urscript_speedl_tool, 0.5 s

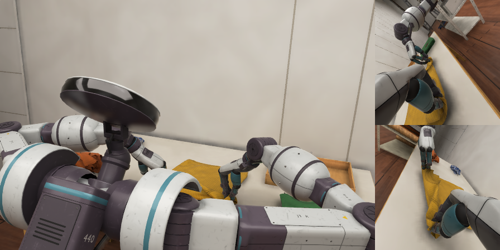R 179 644 1177, 1 100 1, -67 0 74, 0, tips 21 45 154, 31 64 155, 6 62 155. L -115 623 1233, 9 93 36, -97 0 24, 0, tips 21 -44 154, 29 -64 155, 5 -63 154. Base. Camera 1487, 1 30 96, 100 -3 0

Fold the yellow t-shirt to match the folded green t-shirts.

speedl(in_tool([-0.002, -0.005, 0.006, 0.00, 0.00, 0.00]), a=5) # right
rq_move(255) # right
set_thumb([0.000, -0.006, 0.002]) # right
set_index([0.000, 0.007, 0.002]) # right
set_middle([0.000, 0.005, 0.002]) # right
speedl(in_tool([0.003, 0.003, 0.002, 0.01, 0.05, 0.01]), a=5) # left
rq_move(255) # left
set_thumb([-0.001, 0.005, 0.002]) # left
set_index([0.001, -0.008, 0.002]) # left
set_middle([0.000, -0.004, 0.001]) # left
set_base([0.000, 0.000, 0.000])
